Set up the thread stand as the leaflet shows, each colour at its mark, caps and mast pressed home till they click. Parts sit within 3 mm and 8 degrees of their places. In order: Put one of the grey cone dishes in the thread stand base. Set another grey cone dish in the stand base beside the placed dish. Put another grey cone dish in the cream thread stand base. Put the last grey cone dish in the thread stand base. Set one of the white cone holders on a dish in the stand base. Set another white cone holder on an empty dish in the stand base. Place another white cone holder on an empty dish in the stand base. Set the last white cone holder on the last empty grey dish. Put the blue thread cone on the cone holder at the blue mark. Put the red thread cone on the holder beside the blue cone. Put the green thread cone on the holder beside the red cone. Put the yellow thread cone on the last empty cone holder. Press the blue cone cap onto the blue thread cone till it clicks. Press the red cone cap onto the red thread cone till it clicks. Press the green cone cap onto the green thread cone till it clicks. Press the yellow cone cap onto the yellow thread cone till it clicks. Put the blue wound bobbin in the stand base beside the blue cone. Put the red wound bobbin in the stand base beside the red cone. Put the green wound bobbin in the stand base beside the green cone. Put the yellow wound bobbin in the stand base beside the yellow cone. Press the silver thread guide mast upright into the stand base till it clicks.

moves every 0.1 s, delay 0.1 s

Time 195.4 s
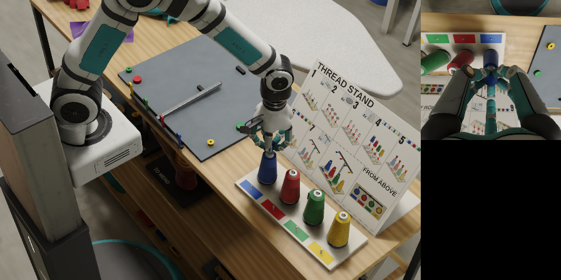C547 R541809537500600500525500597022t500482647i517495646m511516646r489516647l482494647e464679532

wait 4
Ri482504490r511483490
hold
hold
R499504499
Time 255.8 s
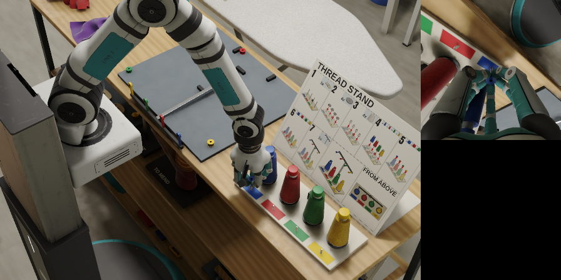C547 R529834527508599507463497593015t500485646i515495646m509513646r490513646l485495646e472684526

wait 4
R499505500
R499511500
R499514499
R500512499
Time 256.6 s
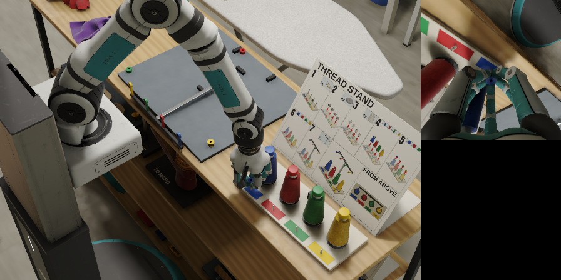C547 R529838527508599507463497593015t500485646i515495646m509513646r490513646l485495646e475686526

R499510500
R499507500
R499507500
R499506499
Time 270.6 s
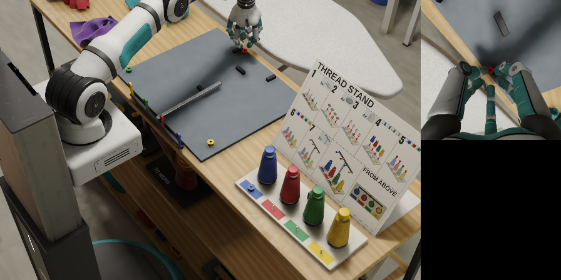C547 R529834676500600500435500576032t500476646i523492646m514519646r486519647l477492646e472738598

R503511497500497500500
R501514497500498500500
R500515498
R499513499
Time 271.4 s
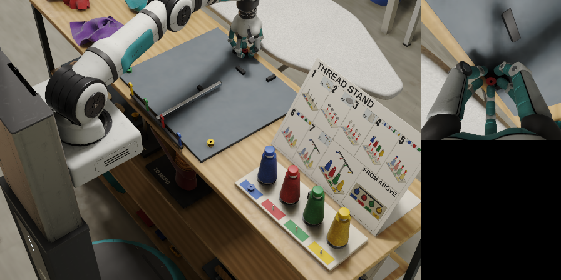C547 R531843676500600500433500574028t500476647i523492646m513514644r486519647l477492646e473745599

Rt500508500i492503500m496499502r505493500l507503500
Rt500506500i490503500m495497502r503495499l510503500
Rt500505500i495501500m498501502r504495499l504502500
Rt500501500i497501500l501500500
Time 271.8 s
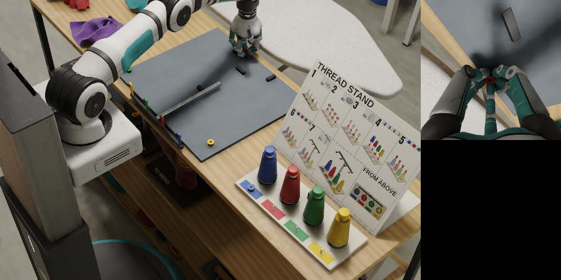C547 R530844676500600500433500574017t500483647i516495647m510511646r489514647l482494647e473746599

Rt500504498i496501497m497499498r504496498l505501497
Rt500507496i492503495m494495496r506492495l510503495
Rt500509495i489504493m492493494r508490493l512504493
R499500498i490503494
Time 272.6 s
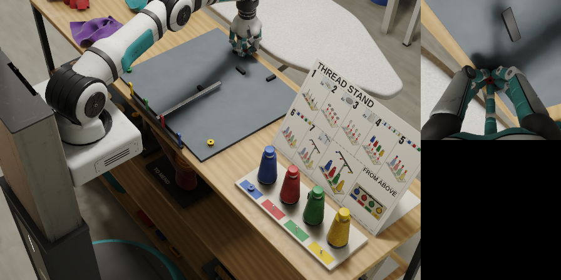C547 R530844676500600500433500574014t500484646i514496646m510510645r490512646l483495646e473745599

R501474482
R502473467
R503475455501501500500
R503480448501502500500
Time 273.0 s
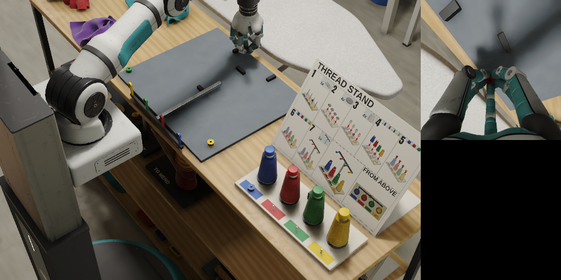C547 R531834667500600500433500574014t500484646i514496646m510510645r490513646l483495646e473731595

R503484445501503500500
R503486444500504500500
R504487443500504499500
R504488443500504499500
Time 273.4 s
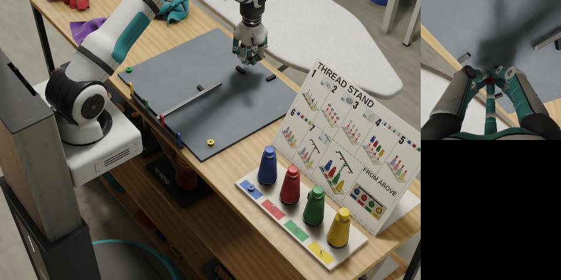C547 R533827641501600502437499578014t500484646i514496646m510510645r490513646l483495646e473706580

R503488444501504500500r508491494l512502494
R503489444501504500500
R504488444500504499500
R504488444500505499500
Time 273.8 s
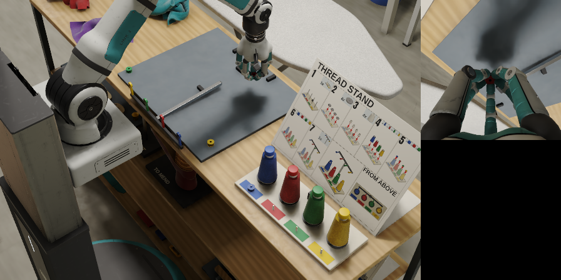C547 R534823620502600503441498581014t500484646i514496646m510510645r490513646l484495646e472697570

R504488444501505499500i491502496
R504489444501505499500
R503489444500505499500
R503489444500505500500
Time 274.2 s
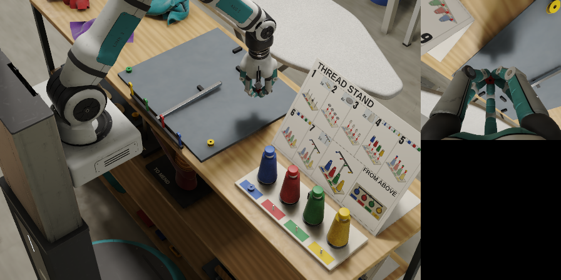C547 R536818597504600505448498585014t500484646i514496646m510510645r490513646l484495646e469688558

R504488444501505500500
R504488444501505499500
R503488444500505499500
R503489445500504499500
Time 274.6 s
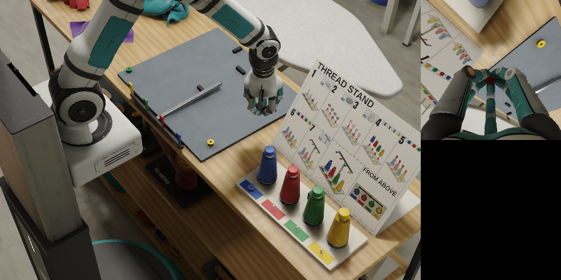C547 R538814573505600506454497589014t500484646i514496646m510510645r490513646l484495646e466682546

R503489445500504499500
R503489445500504499500
R503488444500504499500
R504489444500503499500i491502495m493492494r507492494
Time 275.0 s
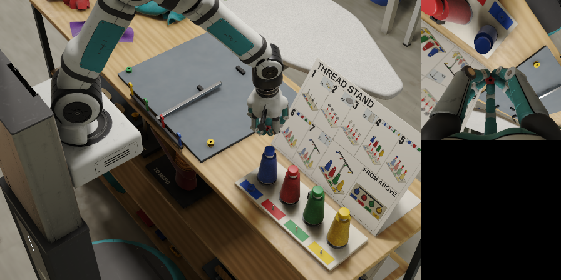C547 R540808546507600507460497592014t500484646i514496646m510510645r490513646l484495646e461677533

R503493444500503500500
R503498445500502500500
R503508447
R503520452
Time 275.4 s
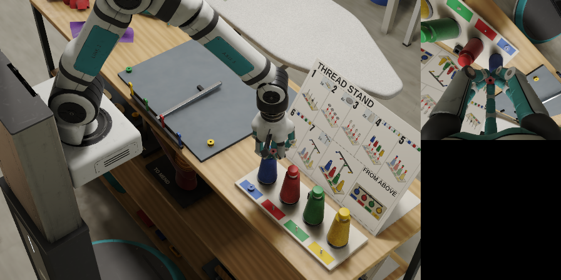C547 R542808523508599507463496593014t500484646i514496646m510510645r491513646l484495646e462678525

R502535462
R501544472499501500500
R501545484
R500540493
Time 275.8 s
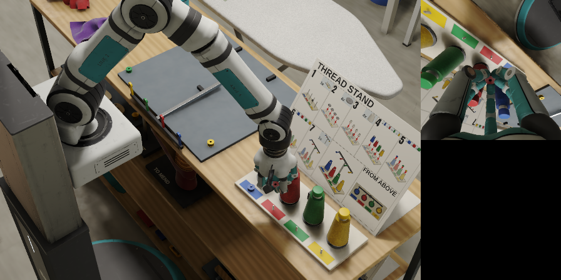C547 R543823511507599507463496593014t500484646i514495646m510510645r491513646l484495646e470683520

R499529498500500499500
R498517500
R498506500
R498501501
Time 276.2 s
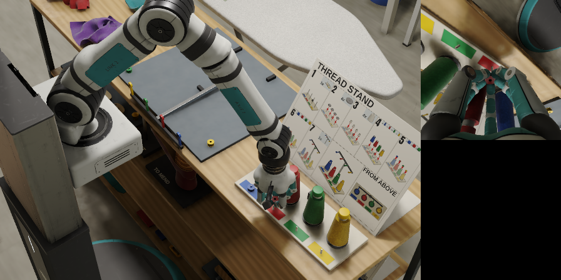C547 R543834510508599507463496593014t500484646i514495646m510510645r491513646l484495646e478690517

hold
R499499500
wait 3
R498500501
hold
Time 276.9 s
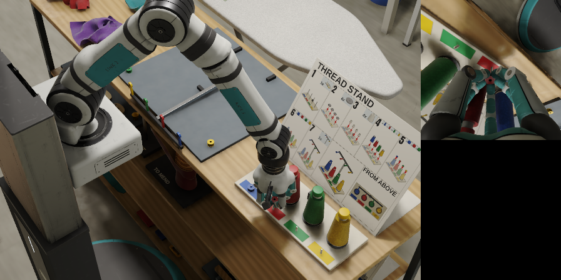C547 R543834510508599507463497593014t500484646i514495646m510510645r491513646l484495646e478690517

hold
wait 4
R499504500m492493493r506492495
R499510500
R499513500
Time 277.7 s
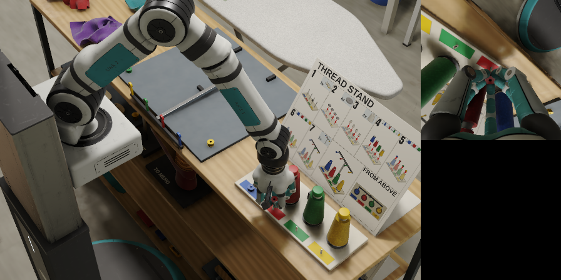C547 R543836510508599507463497593014t500484646i514496646m510510644r490513646l484495646e480691517

R499513500
R499510499
R499507499
R499506500
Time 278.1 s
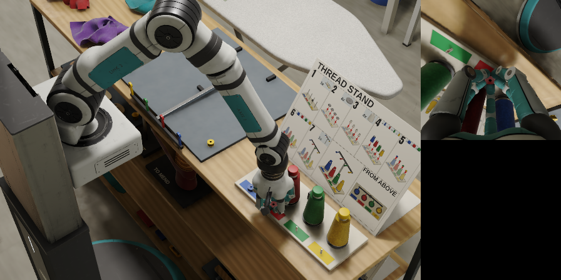C547 R543841510508599507463497593014t500484646i514496646m510510644r490512646l484495646e482694517

R499506500
hold
hold
hold
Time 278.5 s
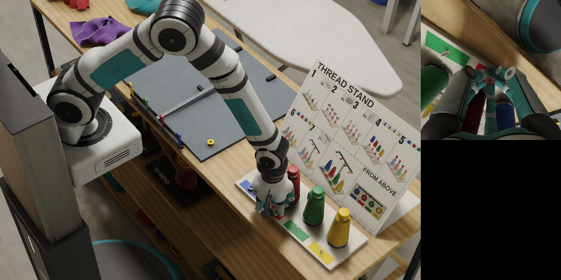C547 R543843510508599507463497593014t500484646i514496646m510510644r490513646l484495646e484695516

Rt500504498i496501498m496496498r503496498l506501497
Rt500499500i499500500m500499500r500499500l501500500
Ri501500500m500501500r500501500l499500500
Rt500499500
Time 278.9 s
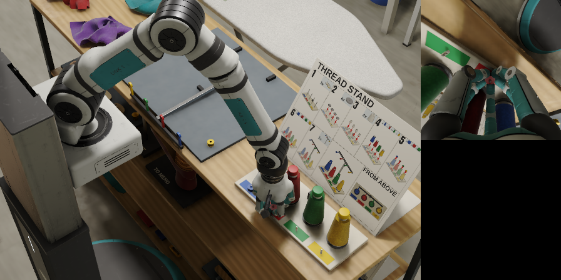C547 R543843510508599507463497593017t500483647i515496646m511511645r489513647l482494647e484695516

Ri501499499m500501499r500501499l499500499
Rt500499499m501501499r499501499
Rt500495500i505498500m503504500r497504500l496498500
Ri506498501m503506501r497505500
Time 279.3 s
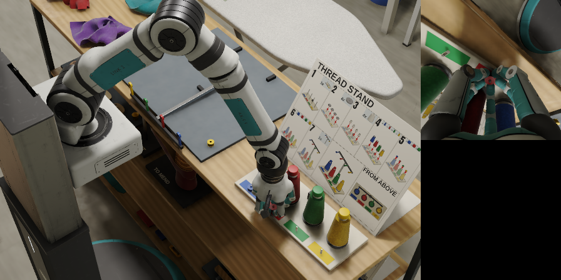C547 R543843510508599507463497593019t500482646i516495646m511512644r489515646l481494646e484695516

Rm502506502r498503500
Rl499500500
Ri503499501
Ri503499501m500501501
hold
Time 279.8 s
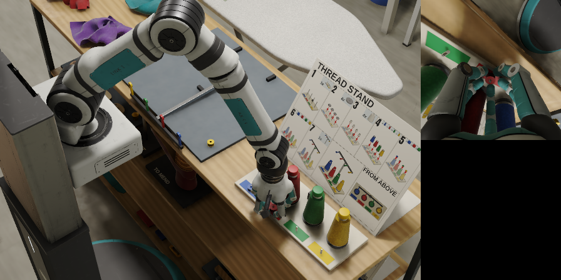C547 R543843510508599507463497593029t500478647i521493646m513518646r486518646l478493647e484695516

Ri501500500
hold
R499495500t500498500m500501500r499501500l499500500
R499486500
R499472500t500499500
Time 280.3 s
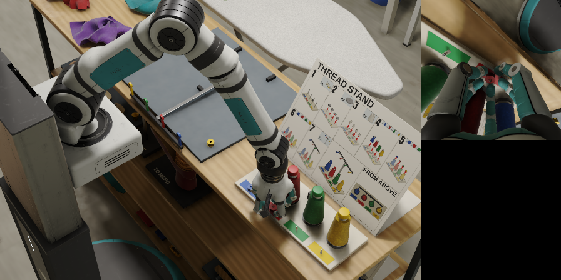C547 R543841510508599507463497593031t500476647i522493647m514519647r486519646l477493647e482694516

R498456500
R496447503
R492446508
R486454518
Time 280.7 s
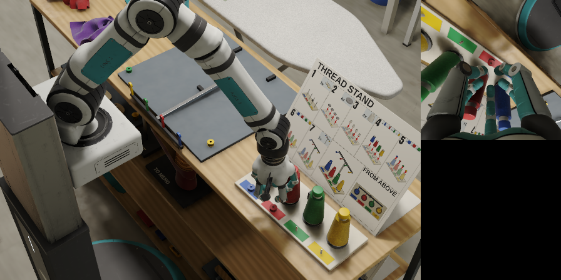C547 R542823511509599507463497593032t500476647i523493647m514520647r486519646l477493647e473685518

R478465528
R472479537500500501500
R467493542
R465501544500500501500
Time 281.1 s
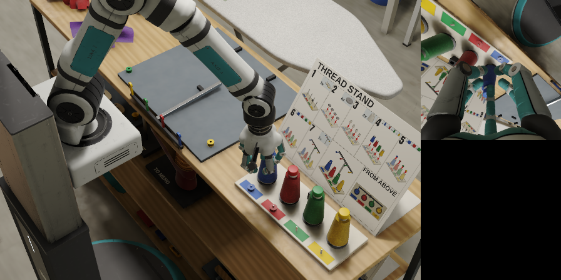C547 R530811526508599506463497593032t500476646i523493647m514520647r486519646l477493647e455675526

R465504545499500501500
R466505545
R465506545500500501500
R465506544500500502500
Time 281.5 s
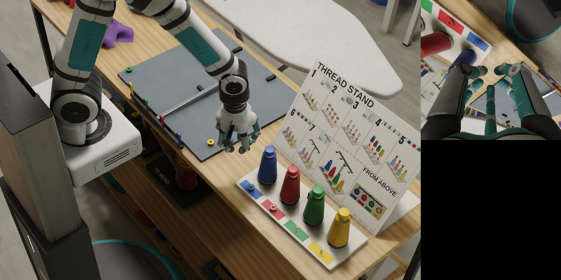C547 R517813543508600505463498593032t500476646i523493647m514520647r486519646l477493647e449672531

R465505544
R465505545500500501500
R465505545500500501500
R466506544500500502500
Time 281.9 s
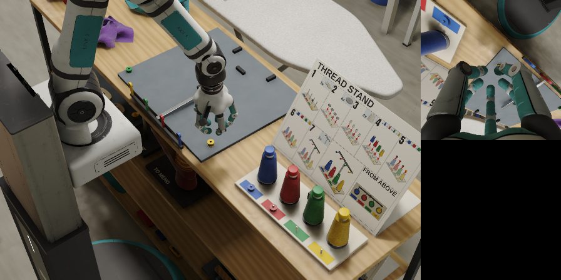C547 R502815562506600503464499593032t500476646i523493647m514520647r486519646l477493647e443671537

R466505544
R466505545500500502500
R466505545
R466506545500500502500
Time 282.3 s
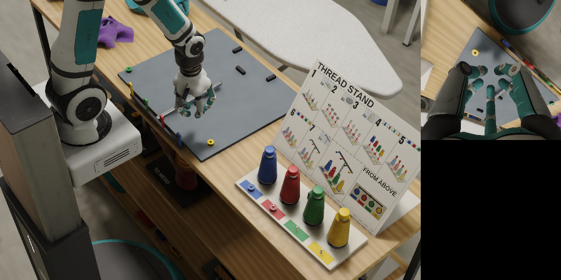C547 R485818584504600502464500593032t500476646i523493647m514520647r486519646l477493647e440671545

R466506545
R466505545
R466505545500500502500
R466505545
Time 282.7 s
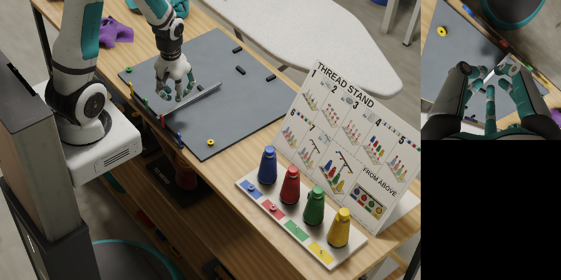C547 R470821603503600501464500593032t500476646i523493647m514520647r486519646l477493647e438673555

R466505545
R466505545
R466505545500500502500
R466505545
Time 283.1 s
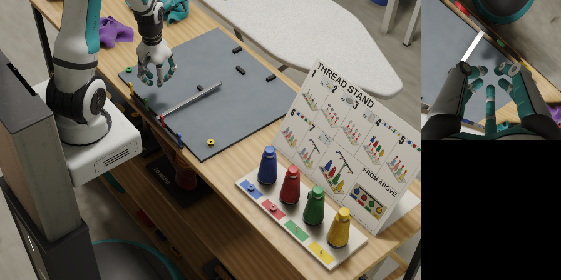C547 R455823622502600500464501593032t500476646i523493647m514520647r486519646l477493647e434677567

R467505546
R466506545
R466507544
R468510540
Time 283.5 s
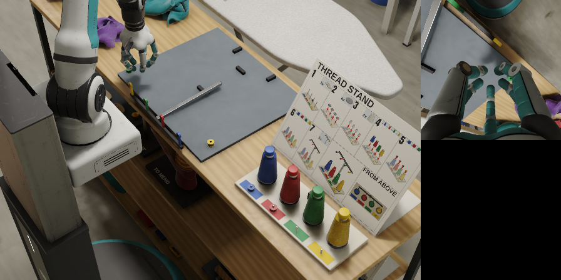C547 R441826642501600500464501593032t500476646i523493647m514520647r486519646l477493647e429684579

R473513535
R481515525
R490514513
R496509504
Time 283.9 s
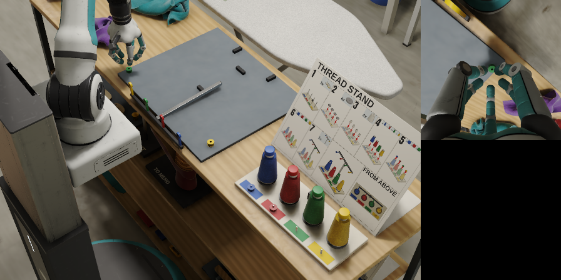C547 R432832653501600500464501593032t500476646i523493647m514520647r486519646l477493647e426690587

hold
hold
hold
hold
hold
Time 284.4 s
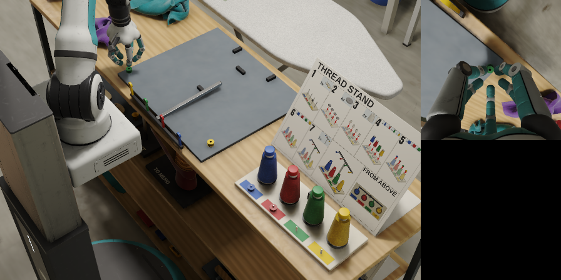C547 R432833654500600500464500593032t500476646i523493647m514520647r486519646l477493647e426692589

R501499498
hold
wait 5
R501506499
R501513499
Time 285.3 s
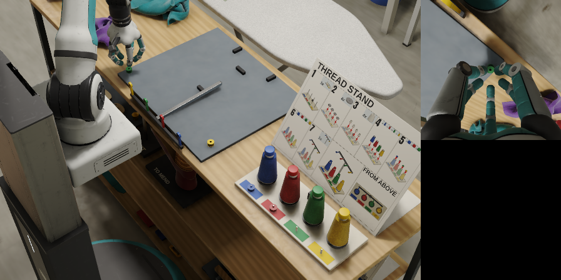C547 R432833654500600500464500593032t500476646i523493647m514520647r486519646l477493647e426691589

R501518499
R500519499
R500516498
R500511498
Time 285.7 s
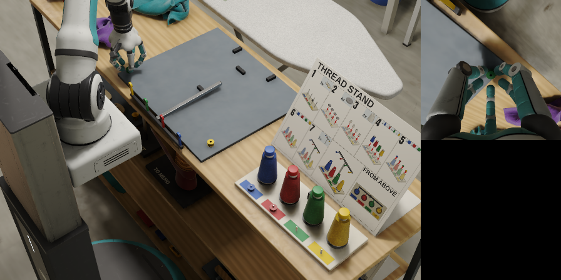C547 R432841654500600500464500593032t500476646i523493647m514520647r486519646l477493647e427696593

R500505498
hold
hold
Rt500502500i499500500m499498500r501500500l502500500
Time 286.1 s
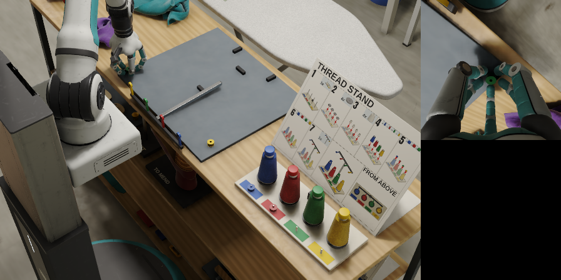C547 R432844654500600500464500593032t500476646i522493646m514520647r486519646l477493647e427698595

Rt500505500i495501500m497496500r503497500l505501500
Rt500508500i492502500m495493500r505494500l508502500
Rt500505500i495501500m497496500r506492500l505501500
Rt500505500i494502500m497495500r503496500l505502500
Rr500499500
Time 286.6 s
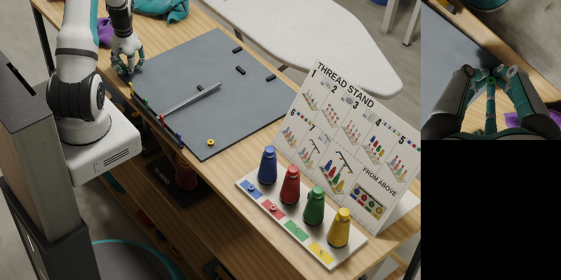C547 R432844654500600500464500593019t500483647i518494647m510514647r490514647l483494647e427698595

Rt500504498i495502497m497496497r502497497l505502497
Rt500507495i491503494m495492494r505492494l509503494
Rt500509495i488503493m493490493r507489493l512503493
Rt500507496i492502495m495492495r505492495l509502495
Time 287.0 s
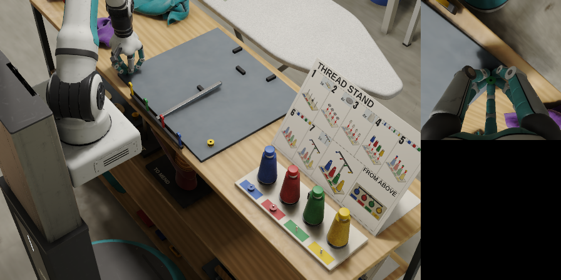C547 R432844654500600500464500593016t500484646i515495646m509513646r491513646l485495646e427698595

Ri492503496
hold
hold
R500490499
R501480496
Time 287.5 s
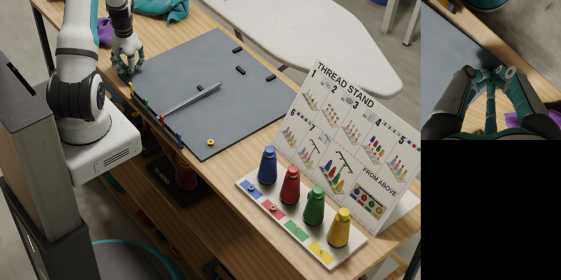C547 R432844654500600500464500593016t500484646i515495646m509513646r491513646l485495646e427698595

R507473486
R515471474
R522474462
R526480455
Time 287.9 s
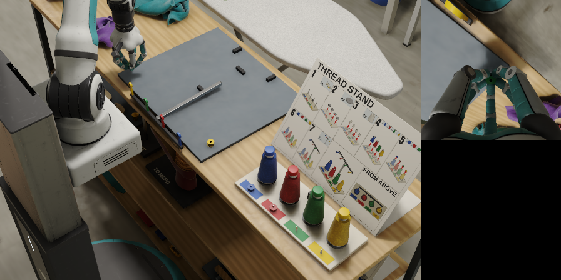C547 R436834648500600500464500593016t500484646i515495646m509513646r491513646l485495646e428690587

R529486452t500508496i491504495m494492495r505491495l510502495
R530489452m494491494
R530491452500500499500
R530492451
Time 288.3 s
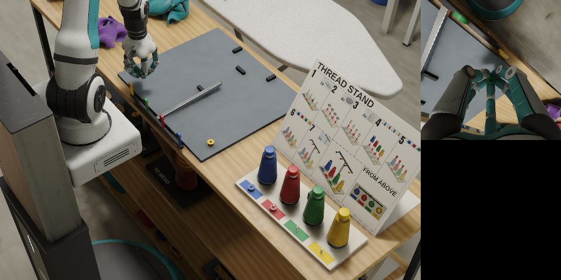C547 R448828629500600501464499593015t500484646i515495646m509513646r490513646l485495646e433680573

R531494451500500499500
R531494452
R532494452500500498500
R532494452
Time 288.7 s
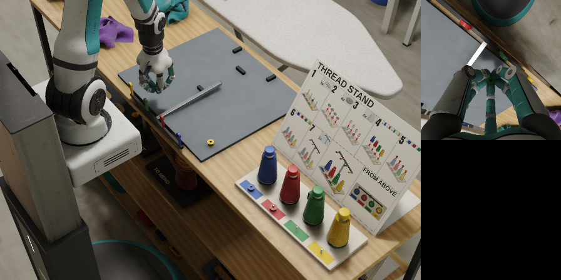C547 R461825609501600502464499593015t500484646i515495646m508513646r490513646l485495646e437675561

R533495453501500498500
R533495453
R534494453
R534494453500500499500
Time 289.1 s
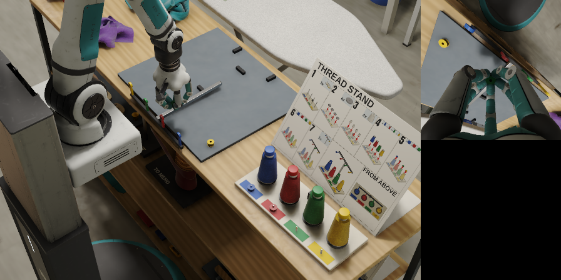C547 R477823586503600503464498593015t500484646i515495646m508513646r490513646l485495646e440672547

R535495453500500498500
R536494454500500498500
R536494454
R536495454500500498500
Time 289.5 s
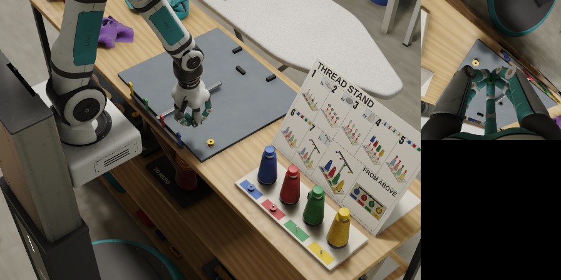C547 R490821569504600504464497593015t500484646i515495646m508513646r490513646l485495646e442671541

R536495455
R537494455500500499500
R537494455500500499500
R538495455
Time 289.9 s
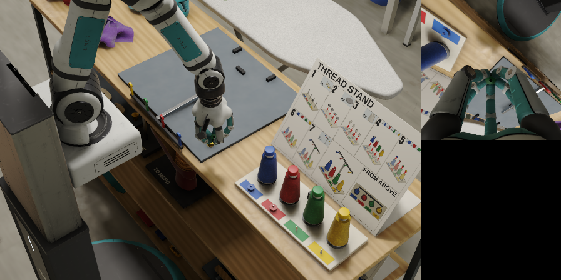C547 R505819550505600505463497593015t500484646i515495646m508513646r490513646l485495646e446671534

R538495456500500498500
R538495456
R538494457
R538495457t499509495i491503495m494492495l510503494
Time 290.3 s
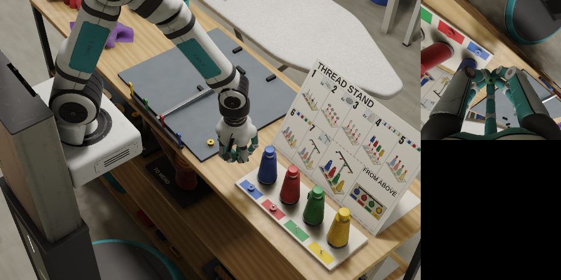C547 R521816532507600506463497593015t500484646i515495646m508513646r490513646l485495646e454674528

R539497457500500499500
R539499457
R538502458
R537507459
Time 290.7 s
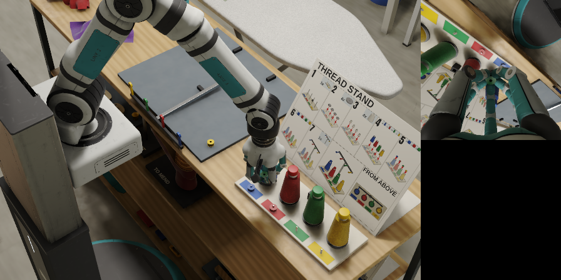C547 R540815511507599507463496593015t500484646i515495646m508513646r490513646l485495646e467681519

R536516462
R532524466
R524531474
R515534484
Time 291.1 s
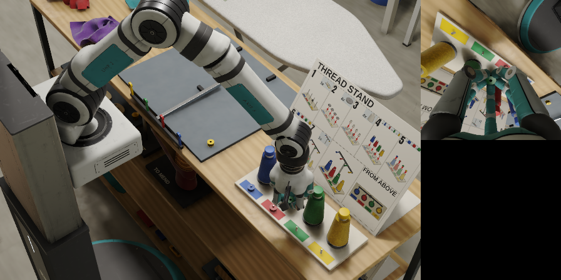C547 R553822497507600507463496593015t500484646i515495646m508513646r490513646l485495646e477690513

R506527493
R501517498
R499507500
R499501501500500499500
